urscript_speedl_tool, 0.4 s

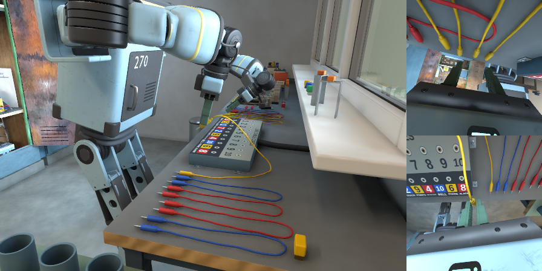R 7 201 742, -20 97 9, -11 7 -99, 11. L 127 298 1299, -75 65 13, -18 -1 -98, 52. Base. Camera 347, 1 32 95, 100 -2 0

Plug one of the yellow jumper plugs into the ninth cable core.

speedl(in_tool([0.086, -0.064, -0.050, -0.01, 0.68, -0.18]), a=5) # right
rq_move(255) # right
speedl(in_tool([0.000, 0.000, 0.000, 0.00, 0.00, 0.00]), a=5) # left
rq_move(134) # left
set_base([0.000, 0.000, 0.000])
